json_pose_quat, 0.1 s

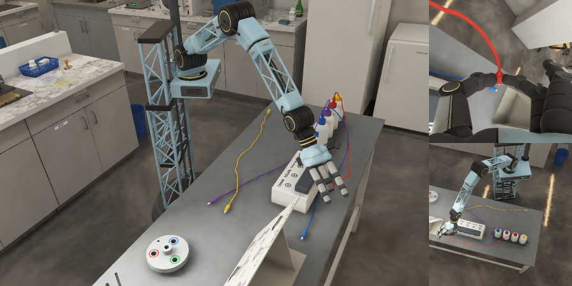R 714 -701 167, 43 -44 -79, 9 -85 52, 7, tips 0 -18 157, 30 95 176, 0 12 161, -30 94 176. Base. Camera 534 -1726 1039, -18 82 -55, 98 18 -6
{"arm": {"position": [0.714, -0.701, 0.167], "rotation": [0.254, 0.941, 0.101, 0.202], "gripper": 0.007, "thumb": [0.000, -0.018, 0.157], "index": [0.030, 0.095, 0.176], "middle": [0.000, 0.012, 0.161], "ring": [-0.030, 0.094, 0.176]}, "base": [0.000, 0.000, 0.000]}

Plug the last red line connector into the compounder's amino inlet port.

{"arm": {"position": [0.696, -0.685, 0.168], "rotation": [0.260, 0.934, 0.035, 0.243], "gripper": 0.000, "thumb": [0.000, -0.005, 0.150], "index": [0.030, 0.094, 0.176], "middle": [0.000, -0.009, 0.147], "ring": [-0.030, 0.093, 0.176]}}
